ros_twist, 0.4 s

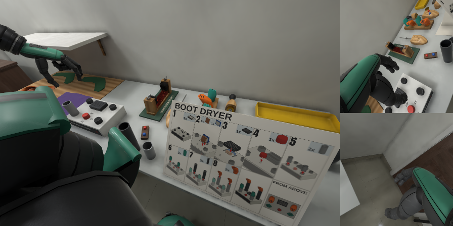R 437 -396 234, -1 1 -100, 82 -57 -1, 68, tips 15 5 124, 23 88 126, 6 88 125, -10 40 66, -21 39 60. L 134 661 324, 0 0 -100, -98 20 0, 62, tips 15 -8 124, 23 -85 126, 6 -85 126, -10 -41 66, -21 -39 59. Base. Head 46 38. Camera 117 62 534, 46 57 -68, 71 -69 -9

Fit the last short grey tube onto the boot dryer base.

right_twist: {linear: {x: 0.000, y: 0.000, z: 0.000}, angular: {x: 0.00, y: 0.00, z: 0.00}}
right_gripper: {position: 0.068}
right_thumb: {thumb_x: 0.000, thumb_y: 0.000, thumb_z: 0.000}
right_index: {index_x: 0.000, index_y: 0.000, index_z: 0.000}
right_middle: {middle_x: 0.000, middle_y: 0.000, middle_z: 0.000}
right_ring: {ring_x: 0.000, ring_y: 0.000, ring_z: 0.000}
right_little: {little_x: 0.000, little_y: 0.000, little_z: 0.000}
left_twist: {linear: {x: 0.060, y: -0.186, z: 0.022}, angular: {x: -0.01, y: 0.00, z: -0.71}}
left_gripper: {position: 0.062}
left_thumb: {thumb_x: 0.000, thumb_y: 0.000, thumb_z: 0.000}
left_index: {index_x: 0.000, index_y: 0.000, index_z: 0.000}
left_middle: {middle_x: 0.000, middle_y: 0.000, middle_z: 0.000}
left_ring: {ring_x: 0.000, ring_y: 0.000, ring_z: 0.000}
left_little: {little_x: 0.000, little_y: 0.000, little_z: 0.000}
cmd_vel: {linear: {x: 0.000, y: 0.000}, angular: {z: 0.000}}
head: {pan: 0.00, tilt: 0.00}
